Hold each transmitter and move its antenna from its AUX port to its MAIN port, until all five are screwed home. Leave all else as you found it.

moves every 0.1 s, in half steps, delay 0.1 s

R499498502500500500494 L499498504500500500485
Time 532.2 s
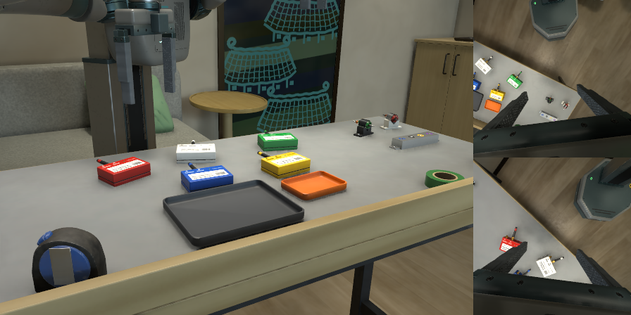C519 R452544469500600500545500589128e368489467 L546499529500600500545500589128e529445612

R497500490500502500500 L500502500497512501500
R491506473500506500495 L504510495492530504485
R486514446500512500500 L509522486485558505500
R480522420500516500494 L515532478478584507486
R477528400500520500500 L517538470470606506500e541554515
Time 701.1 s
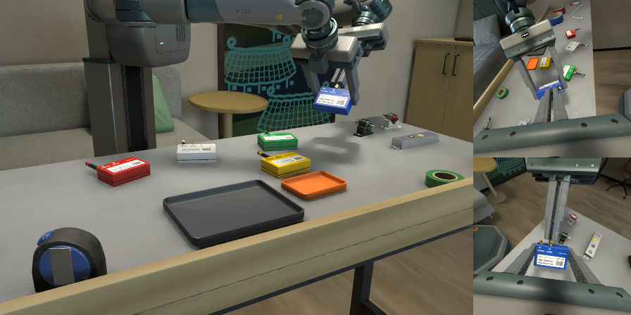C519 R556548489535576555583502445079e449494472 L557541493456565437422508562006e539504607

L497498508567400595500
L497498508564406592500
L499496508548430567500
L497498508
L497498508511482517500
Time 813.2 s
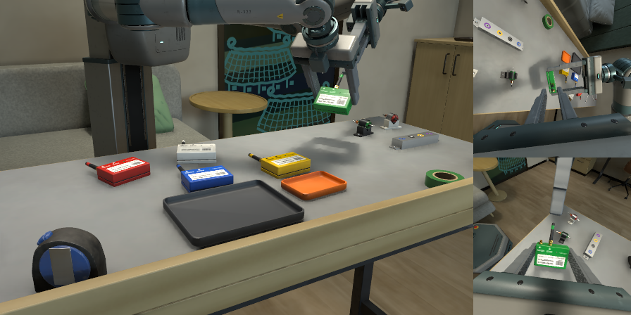C519 R556548489534576555584501446079e449496472 L563532502457566438464425445027e544504614

hold
hold
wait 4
L491508495497498501500
L487520484497498503500
L479530475
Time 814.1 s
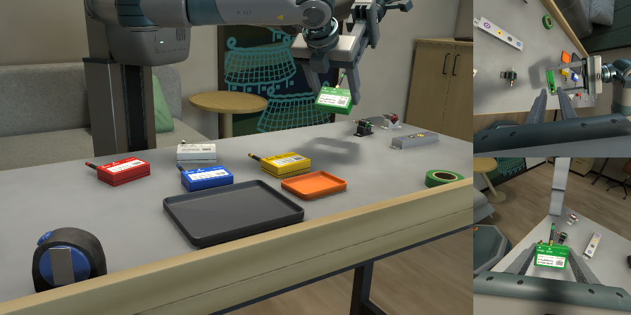C519 R556548489535576555584501445079e449496472 L563533501457565437465424445027e544504614

L475534469
L475534469
L476530472
L480524480
L484516486
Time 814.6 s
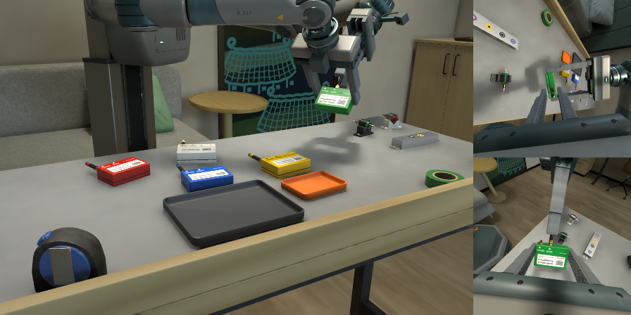C519 R556548489535576555584501445079e449496472 L559540495457564437466423446027e540506608

L489510494
hold
hold
L496498505498500499472
hold
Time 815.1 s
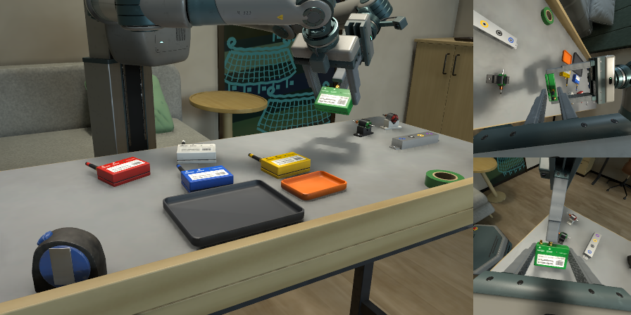C519 R556548489535576555584501445079e449496472 L557542493457564436466423446027e538506606

L496496505
hold
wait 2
L498498506519472528500
L498498506539444557500
L498498506554420580500
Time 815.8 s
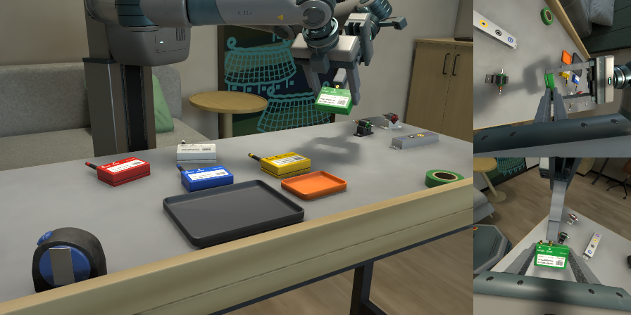C519 R556548489535576555584501445079e450496472 L557541493457564436469423444006e538507606

L495498507560412586500e500488496
L495498507562408591500
L495498507562408591500
L497498508563406594500
L498498506564408592500
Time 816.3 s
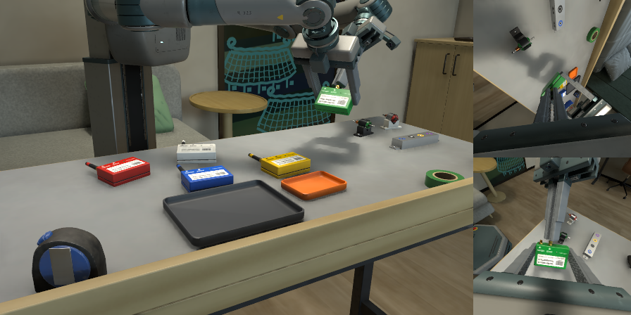C519 R556548489535576555583501445079e449496472 L557542493457564436547456424006e538506607

L498498506563408594500
L496498505562408591500
L495498507562406591500
L495498507562406591500
L497498508561406593500
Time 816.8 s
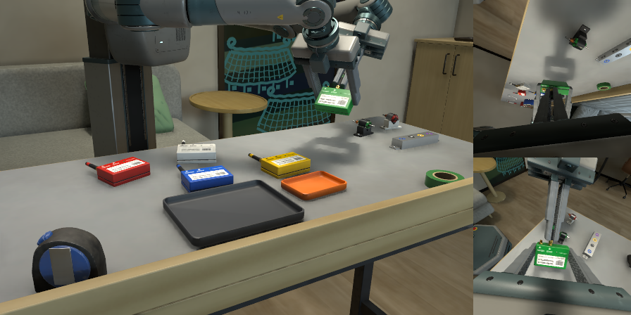C519 R556548489535576555583501445079e449496472 L557542493457564436590528467006e538506606

L498498506561406593500
L498498506561406593500e496484488
L498498506561406593500
L498496506561406593500
L497498508561408593500
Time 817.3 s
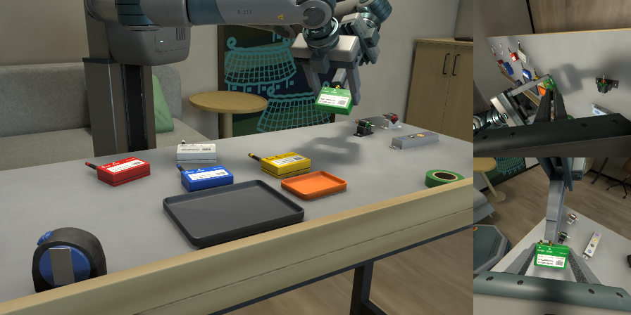C519 R556548489535576555583501445079e450496472 L557541493457564436552575541006e538506607

L498496506561408593500
R497496503503500499500 L498496506561406593500
L500496506561406593500
L499496508561406593500
L499496508561406593500
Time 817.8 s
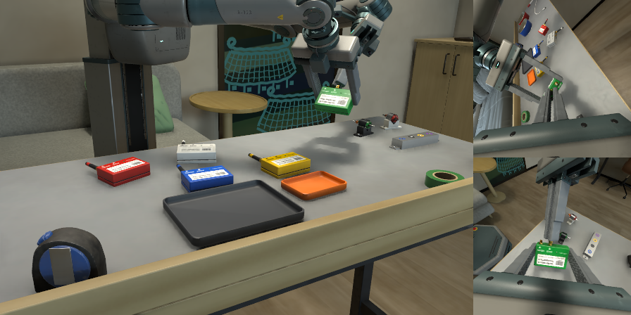C519 R556548489535576555583502445079e449496472 L557541493457564437467554577006e538505607

L499496508561406593500e501492496
R497496501 L500496506561406593500
L500496506561406593500
L500496506562406591500
L497496508559412588500
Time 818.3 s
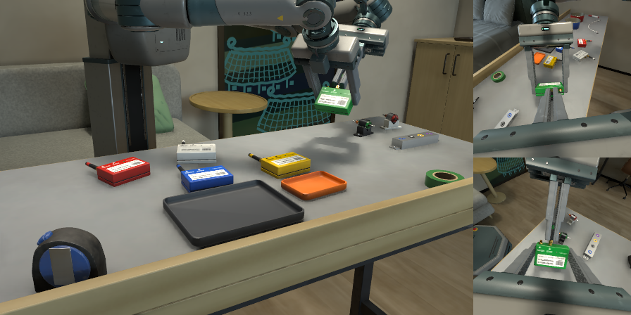C519 R557548489535576555583502445079e449496472 L557541493457564436412484544006e539505607

L497498508542436565500
L497498508525462537500
hold
hold
hold
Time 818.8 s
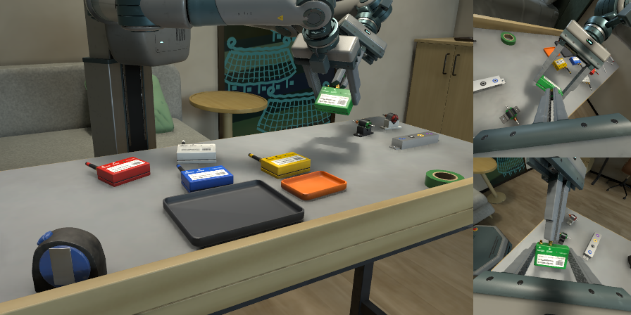C519 R556548489535576555583502445079e450496472 L557541493457564436418443497006e539505608

hold
L497498508500500500515
hold
hold
hold
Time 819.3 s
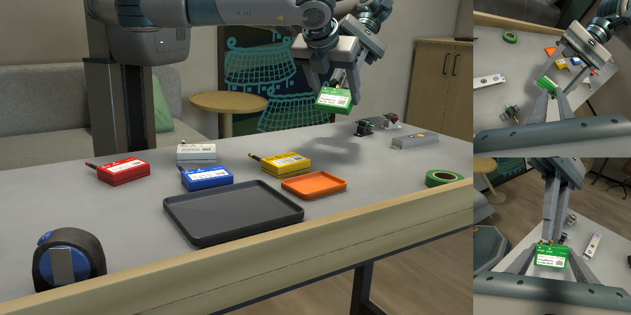C519 R556548489535575555583502445079e449497472 L558541493457564436419442496021e539505608

L494496504496506494500
L495496502479530471500
L495498502461558443500
L495498502446580422500
L494498504439590411500
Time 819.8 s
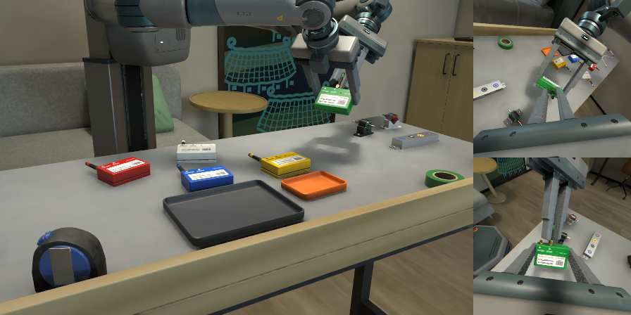C519 R556548489535575555583502445079e449497472 L557541493457564436413453511021e539505608

L496498505437594406500
L496498505437596406500e490490492
Re511500506 L498496506435596404500
L498496506435596404500
L498494506435596405500
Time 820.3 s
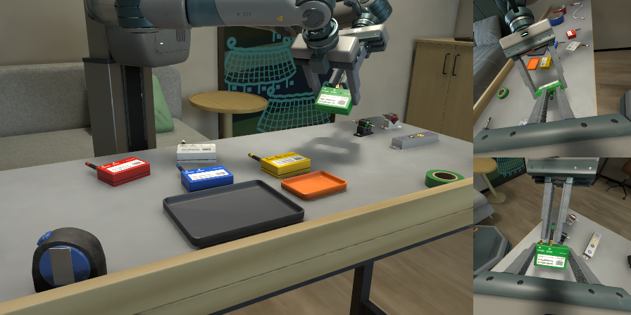C519 R556548489535575555583502445079e449497472 L557542493457564437432524570021e539505607

L495498507437596406500
L495498507437596406500
L496498505435596404500
L496498505435596404500
L496498505435596405500
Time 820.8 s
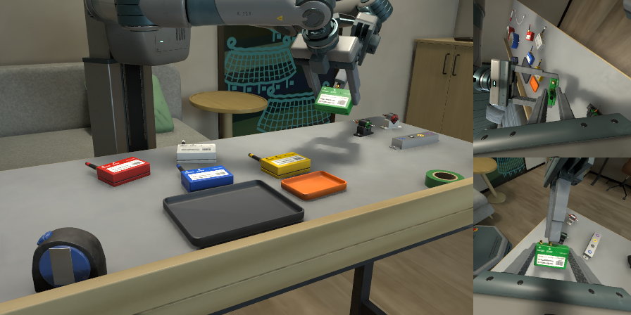C519 R556548489535575555583502445079e449496472 L557541493457564437515574565021e538504606

L495498507435596405500
L495498507435596405500
L495496507435594404500
L498496506435594404500
L496496505435596405500
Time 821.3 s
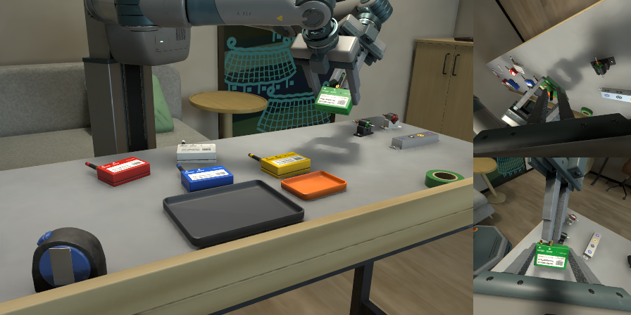C519 R556548489535575555583502445079e449496472 L557542493457564437584555498021e538505606

L498498506435596405500
L496498505435596405500
L496496505435596404500
L496496505435594404500
L496496505435596404500
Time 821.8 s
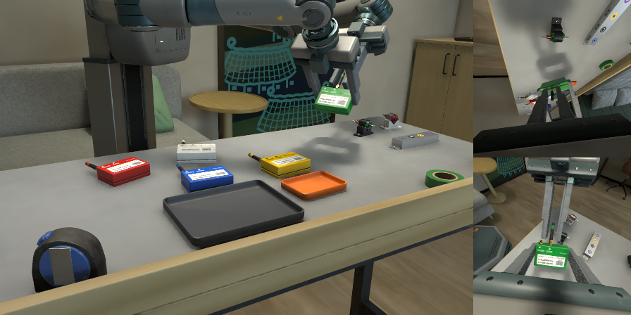C519 R556548489535575555583502445079e449496472 L557542493456564437572483433021e537506606

L496498505435596405500
L496498505435596405500e494492493
L496498505435596405500
L498496506436592408500
L498496506449574426500
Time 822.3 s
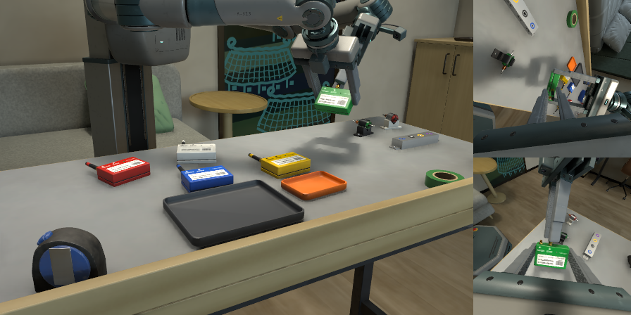C519 R556548489535575555583502445079e449496472 L557542493457564437492427432021e537506606

L496496505463554446478
L496498505478532468500
hold
hold
L495498507501496503500
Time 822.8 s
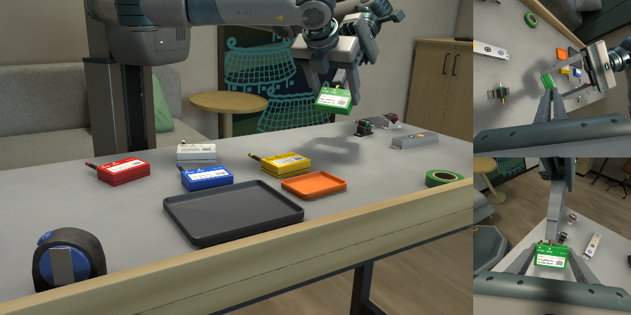C519 R556548489535576555583502445079e449496472 L557541493457564437445425463006e537506606

L495498507519470528500
L497498508539442557500
L497498508554420580500
L496498505562408591500e495486492
L496498505565404595500
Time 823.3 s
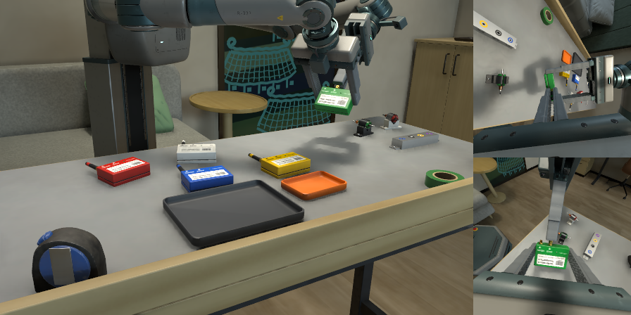C519 R556548489535576555583502445079e449496472 L557541493457564436474424441006e538507606

L496496505566402597500
L497496508566402597500
L495498507565402596500
L495498507565402596500
L495498507564402598500
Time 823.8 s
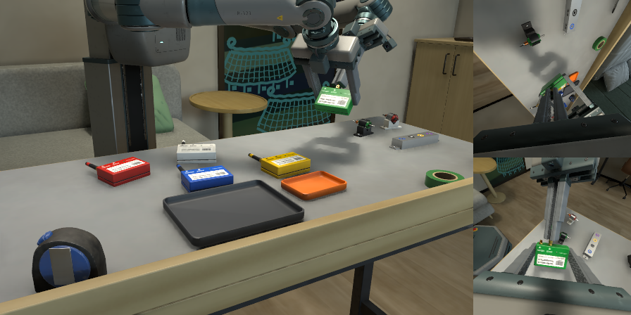C519 R556548489535576555583502445079e449496472 L557541493457564437560468427006e538506606

L495498507566402599500
L496498505566402599500
L496498505566402599500e493482489
L496498505565402596500
L497496508565402596500
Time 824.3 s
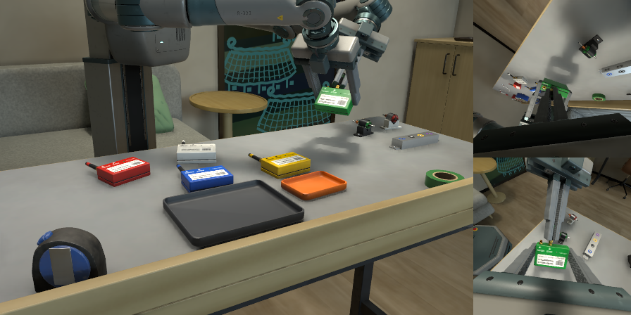C519 R556548489535576555583502445079e449496472 L557541493457564437588544485006e538506606

L497496508565402596500
L497496508564402598500
L498496506564402598500
L498496506564402598500
L498496506565402596500
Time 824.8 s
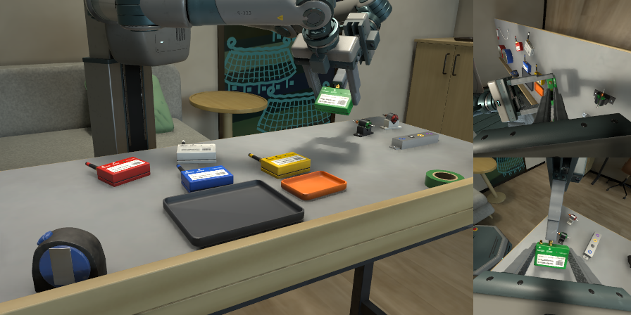C519 R556548489535576555583502445079e449496472 L557541493457564436529576557006e539506607

L497496508565402596500
L497496508565402596500
L497496508564402598500
L497496508564402598500
L497496508564402598500e497486490
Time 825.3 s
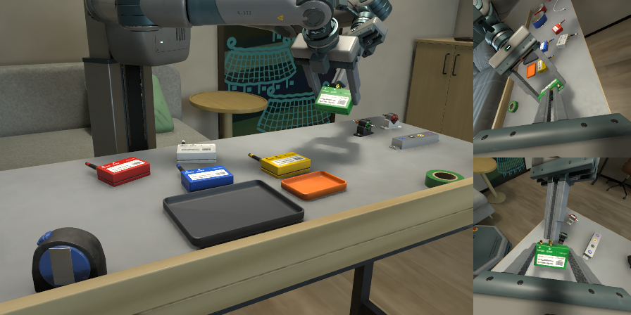C519 R556548489535576555583502445079e449496472 L557541493457564437441534574006e539506607

L497496508566402599500e496484494
L497496508566402599500
L497498508561406593500
L498496506545432568500
L497496508526460539500
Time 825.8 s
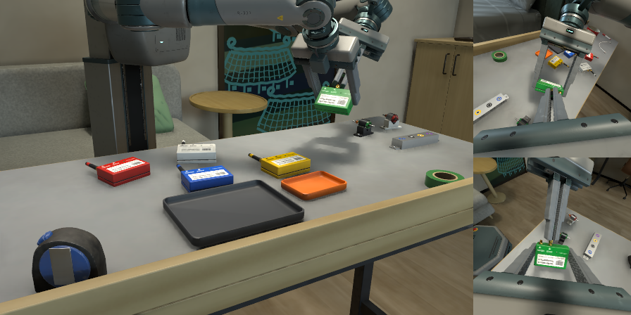C519 R556548489535576555583502445079e449496472 L557541493457564436411458517006e539505608

hold
hold
hold
hold
L497498508500502500515
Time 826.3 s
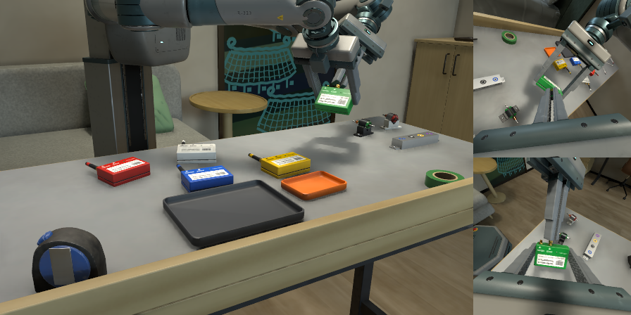C519 R556548489535576555583502445079e449496472 L557541493457564436419442496006e539505608

hold
hold
hold
L494496504496504494500
L495498502479530471500
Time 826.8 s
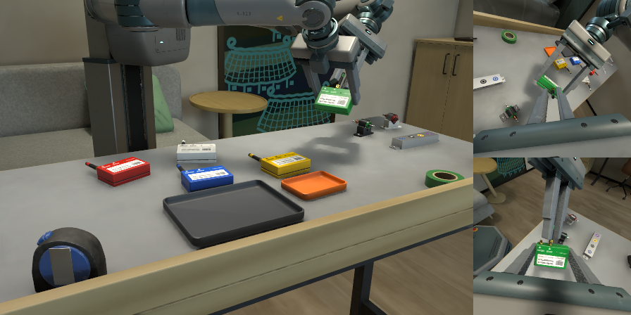C519 R556548489535575555583502445079e449496472 L558541493457564437419442497021e539504607

L495500502461558443500
L494500504446580422500
L494498504439590411500
L495498507437594406500
L496496505435594405500
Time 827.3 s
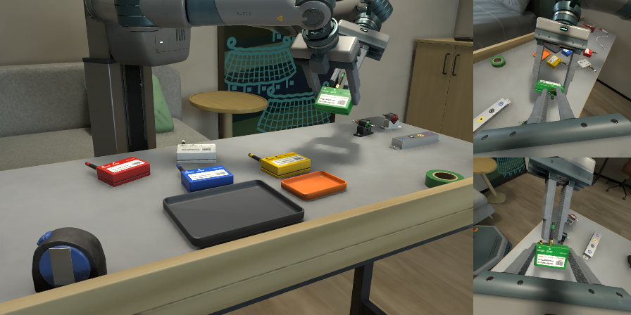C519 R556548489535575555583502445079e449496472 L557542493456564437411478539021e538505607

L496498505435596405500
L496498505435596405500
L496498505435596404500
L495498507435596404500
L497496508435596405500e494488493
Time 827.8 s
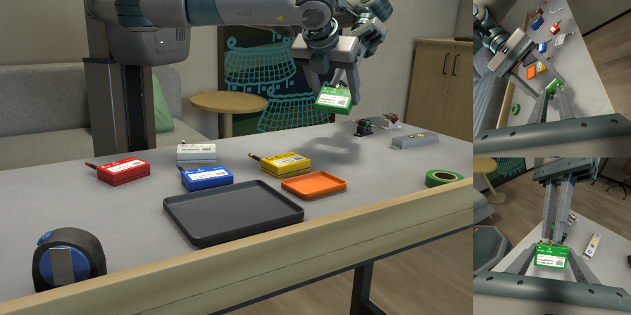C519 R556548489535575555583502445079e449496472 L557542493457564437462551577021e538505606

L497496508435596405500
L498496506435594405500
L496496505435594404500
L496498505435596404500
L496498505435596404500
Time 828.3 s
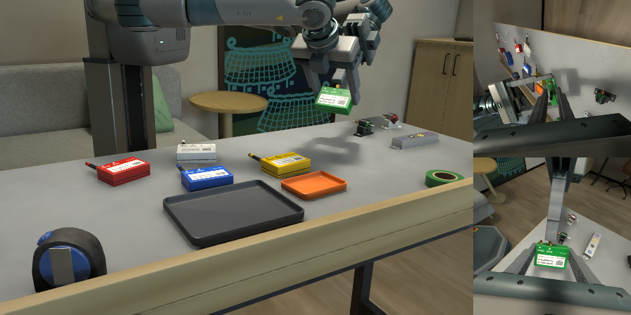C519 R556548489535575555583502445079e449496472 L557541493457564436549576543021e538506607

L496498505437596406500
L496496505437596406500
L496496505435596405500
L496496505435596404500
L495498507435596405500
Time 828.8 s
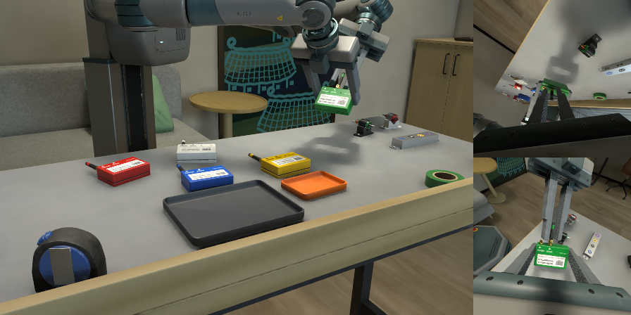C519 R556548489535575555583502445079e449496472 L557541493456564437590529467021e537505606

L496496505435596405500
L496498505435596405500e495494496
L496498505435596405500
L497498508435596405500
L498496506435596405500
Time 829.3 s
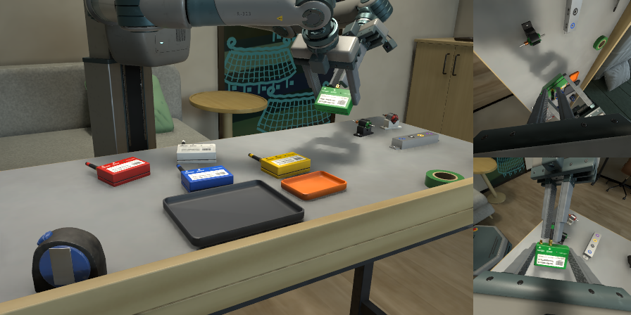C519 R556548489535575555583502445079e449497472 L557542493456564437545455423021e537505606

L496496505433596405500
L496496505436592408500
L495498507449574426500
L495498507463554446478
L495498507478532468500
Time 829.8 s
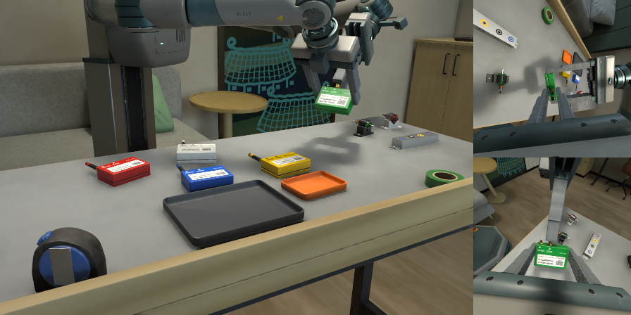C519 R556548489535575555583502445079e449497472 L557541493457564437460423449021e538506606

hold
L498498506
L498498506501496503500
L498498506519470528500
L498498506539442557500
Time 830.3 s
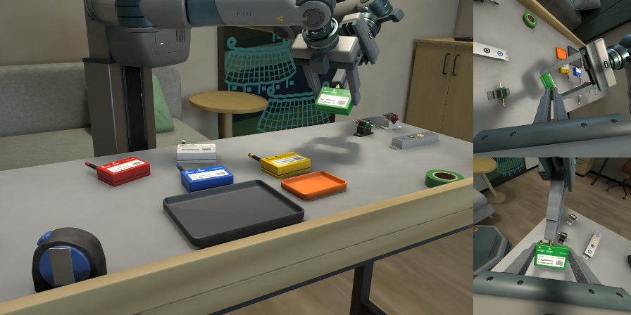C519 R556548489535576555583502445079e449497472 L557541493457564437444426463007e538507606

L498498506556418580500e491484490
L498498506562408591500
L498498506565404595500
L497498508565402595500
L497498508567402595500
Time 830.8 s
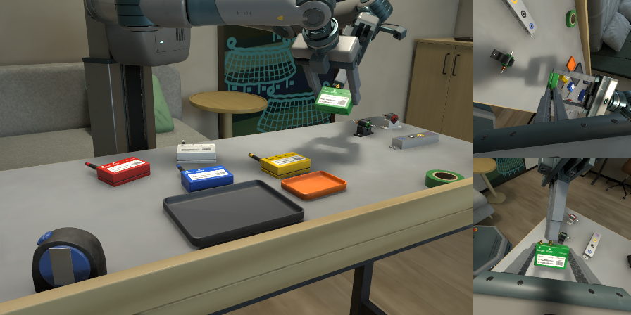C519 R556548489535576555583502444079e449496472 L557541493456564437510433426007e538506606

L497498508566402597500
L497498508566402597500
L498498506566402597500
L495498507566402597500e496488494
L495498507566402597500
